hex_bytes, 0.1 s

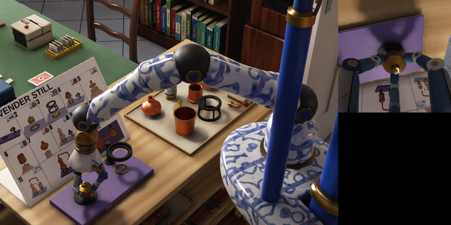R -249 1151 1078, -11 99 -4, -98 -12 -15, 38, tips 0 -26 146, 24 13 146, -23 13 146. Base. Camera 1221, 0 63 78, 100 0 0

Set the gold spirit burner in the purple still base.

800800800800800800D73800800800800800800800800800800800800
